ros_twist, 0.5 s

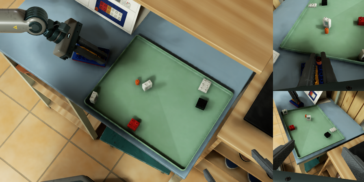R 529 -355 244, 41 64 -65, 84 -54 0, 128. L 633 182 59, 28 -70 -65, -93 -37 0, 14. Camera 293 -239 1140, 27 22 -94, 59 -81 -2

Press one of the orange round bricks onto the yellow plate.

right_twist: {linear: {x: 0.000, y: 0.000, z: 0.000}, angular: {x: 0.00, y: 0.00, z: 0.00}}
right_gripper: {position: 0.128}
left_twist: {linear: {x: 0.001, y: -0.003, z: -0.004}, angular: {x: 0.00, y: 0.00, z: 0.00}}
left_gripper: {position: 0.000}
